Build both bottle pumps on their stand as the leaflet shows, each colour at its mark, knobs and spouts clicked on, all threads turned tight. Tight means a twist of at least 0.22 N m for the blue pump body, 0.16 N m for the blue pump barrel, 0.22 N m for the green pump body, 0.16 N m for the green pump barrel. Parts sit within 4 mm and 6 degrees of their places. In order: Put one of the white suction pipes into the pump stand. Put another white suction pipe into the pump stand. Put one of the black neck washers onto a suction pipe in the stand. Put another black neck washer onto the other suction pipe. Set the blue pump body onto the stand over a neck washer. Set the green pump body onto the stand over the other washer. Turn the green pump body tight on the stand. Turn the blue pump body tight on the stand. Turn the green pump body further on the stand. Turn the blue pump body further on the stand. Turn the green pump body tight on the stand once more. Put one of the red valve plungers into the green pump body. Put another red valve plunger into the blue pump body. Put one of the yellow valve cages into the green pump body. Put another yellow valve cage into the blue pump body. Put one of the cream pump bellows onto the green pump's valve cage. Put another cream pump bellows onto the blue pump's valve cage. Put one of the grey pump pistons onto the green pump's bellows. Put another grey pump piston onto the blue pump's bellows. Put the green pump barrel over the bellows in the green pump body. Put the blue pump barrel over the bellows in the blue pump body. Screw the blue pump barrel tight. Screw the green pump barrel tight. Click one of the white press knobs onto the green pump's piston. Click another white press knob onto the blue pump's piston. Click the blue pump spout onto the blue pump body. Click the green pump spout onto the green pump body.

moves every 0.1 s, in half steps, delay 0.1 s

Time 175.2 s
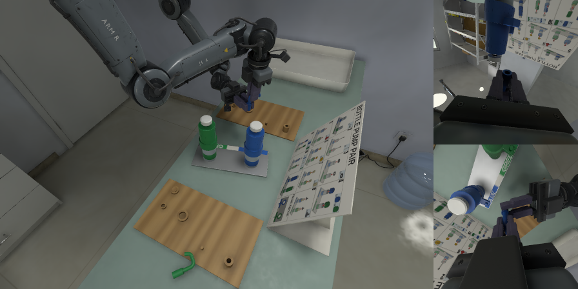C549 R528620405496600508454491588010e457573361 L526628403548491413588500548017e459567484

hold
hold
L497502506
L491502517
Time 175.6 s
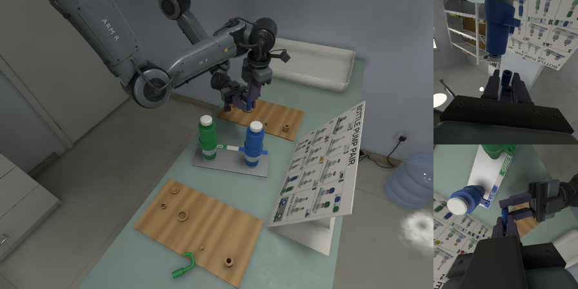C549 R528620405496600508454491588010e457573361 L526628403548491413588500548028e459567484

L482504533
L475504548e492492523
L475506548
L481504535
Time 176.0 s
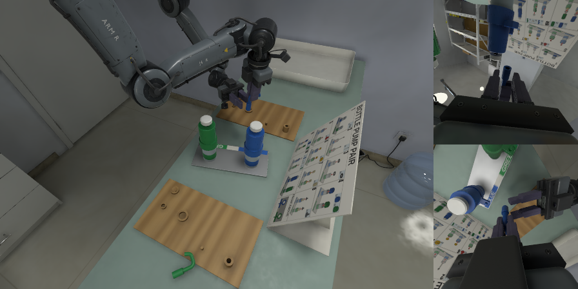C549 R528620405496600508454491588010e457573361 L523629408548491413588500548028e458566487

L488502520
hold
hold
L500500500
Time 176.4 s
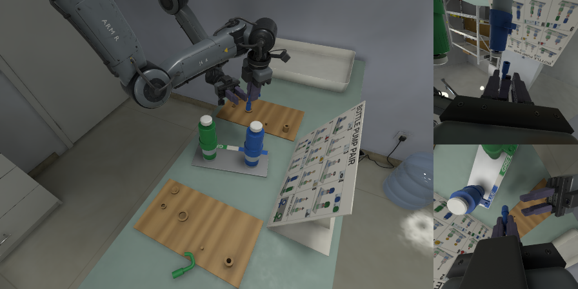C549 R528620405496600508454491588010e457573361 L520630415548491413588500548028e457565490

hold
hold
R501502496500480498500
R504504491499458496500
R505510485499442494500
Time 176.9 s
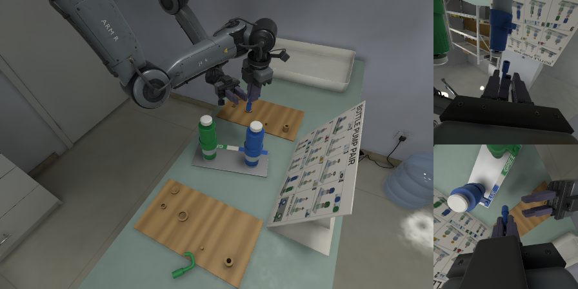C549 R528621405496600507444492583010e457574361 L520630415548491413588500548028e457565491

R506514479499428494500
R505518474497418493500
R507520471497414493500
R508524469497414493500
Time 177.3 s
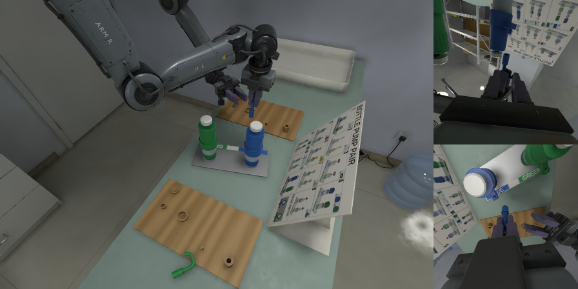C549 R529624400498600504408496539010e453574360 L520630415548491413588500548028e457565491

R507526471497418495500
R504526476496428497500
R505524485498442498500
R501524492500464498500
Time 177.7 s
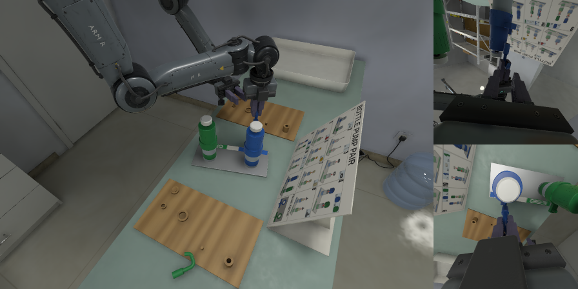C549 R531630394499600500402499481010e449575360 L520630415548491413588500548028e457565491

R500522498500482498500
R500512500
hold
R500500500
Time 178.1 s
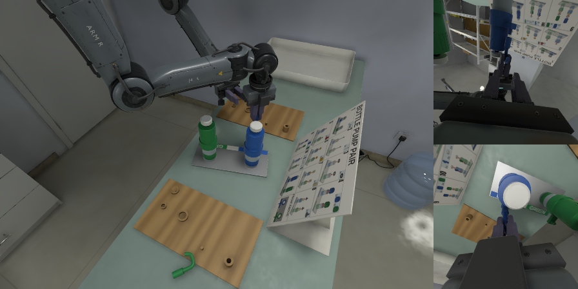C549 R531633393500600500405500468010e447575361 L520630415548491413588500548028e457565491

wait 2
R500504500500502500500
R500508500500506500500
R500508498500518500500
R502508498500528500500
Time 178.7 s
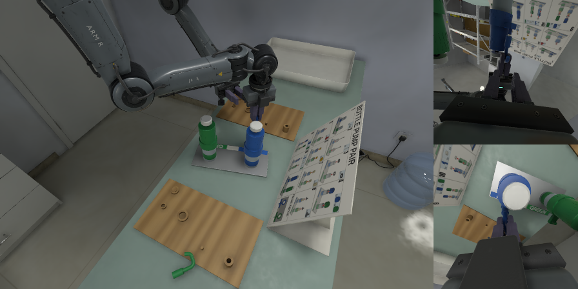C549 R531634393500600500405500470010e447575361 L520630415548491413588500548028e457565491

R504508501500534500500
R504506501498538500500
R502506498498540500500
R502506498500538500500
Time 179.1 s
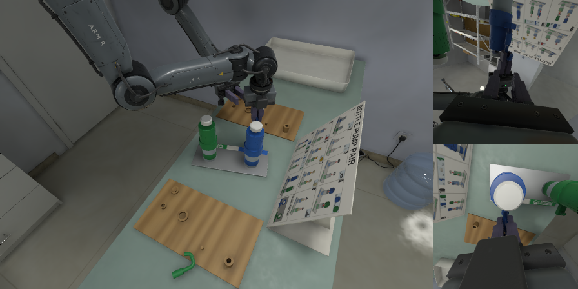C549 R531636393500600500400500496010e448575362 L520630415548491413588500548028e457565491

R500504498500530502500
R500502498500520502500
hold
hold
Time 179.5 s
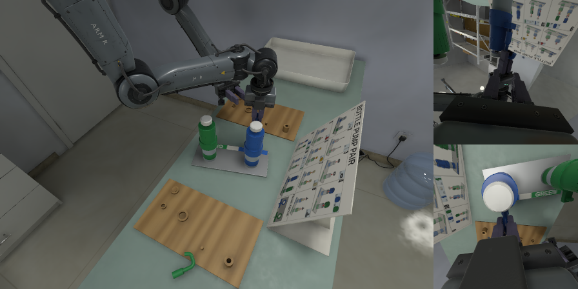C549 R532637393500600500402500519010e449575363 L520630415548491413588500548028e457565491

R498504500498500500500
R500506500
R500508500
R500510498
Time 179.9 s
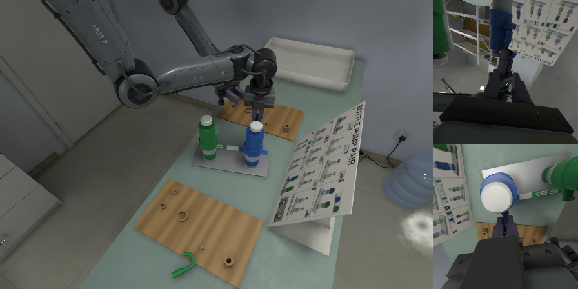C549 R532637393500600500402500520010e449575364 L520630415548491413588500548028e457565491

R500512500
R498514500
R498518500
R498518498
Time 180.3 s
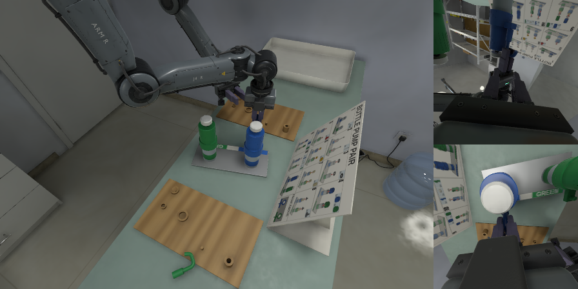C549 R532639393500600499402500520010e450575364 L520630415548491413588500548028e457565491

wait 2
R498514498
R498508498
R498504498
R498500498
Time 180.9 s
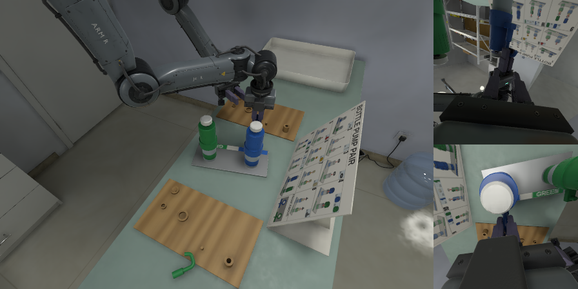C549 R532639393500600500402500520010e450575364 L520630415548491413588500548028e457565491

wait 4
R498502498
R498502498500500500516
hold
hold
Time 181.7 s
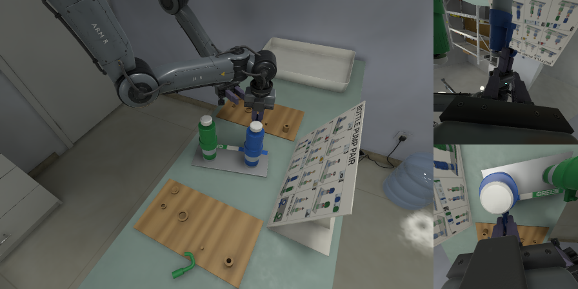C549 R532639393500600500402500520010e449575364 L520630415548491413588500548028e457565491

hold
hold
L500500500
hold
hold
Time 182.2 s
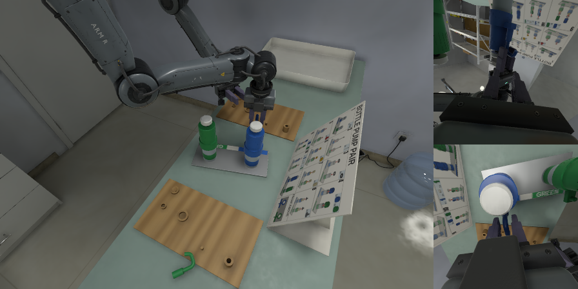C549 R532639393500600500402500520026e449575364 L520630415548491413588500548028e457565491

R500476500 L500502500506502503500
R500446500 L502504502511502508500
R496420497500492500500 L505506505514502511500
R487410492500484502512 L507508505518502511500
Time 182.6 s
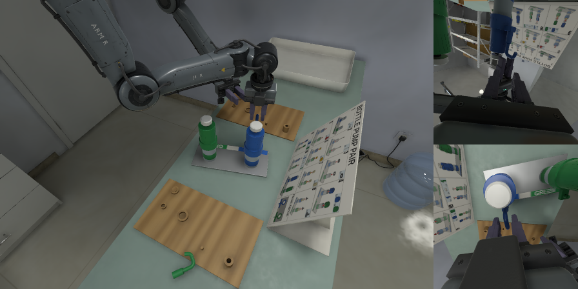C549 R531631393500600500402500519026e450575361 L520630416547498412588501547028e455564490

R475426479500474502500 L507508507520502512500
R458454466500466500500 L506508509522502514500
R440492448502460500500 L508510512525502517500
R431524430502454502500 L510512512527502517500
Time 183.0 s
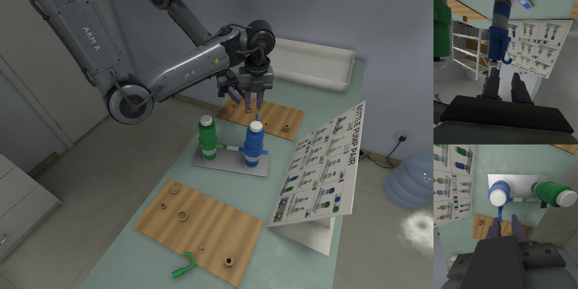C549 R524617387501600500400501497032e448575349 L522632417544517412589502545028e448560490

R429544420500448502500 L513512517529502518500
R432554416498444500500 L513510517531502520500
R435558413500442500500 L513510517533502520500e483490493
R437558409500440500500 L513512519535502519500
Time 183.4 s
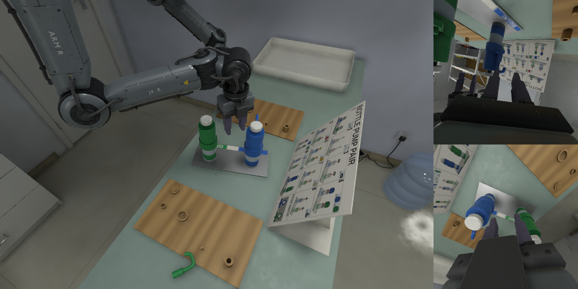C549 R509627369500600500410500457038e426575347 L525635421538543418589505545028e443556490

R440556408498438500500 L513510519535502519500
R444556406498436500500 L513510517535502519500
R447554403500436500500 L512510514535502519500
R447552401500436500500 L512508514535500519500
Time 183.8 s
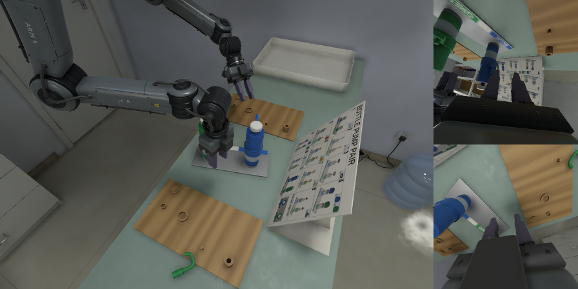C549 R496640348500600500440500420038e408572359 L527637425529568433589506545028e442556490

R447550399498438500500 L510506514536500517500
R450548397498440500500 L508506512536500517500
R452546398500442500500 L508504510536500517500
R454542394500446500500e527512476 L507502507534502516500
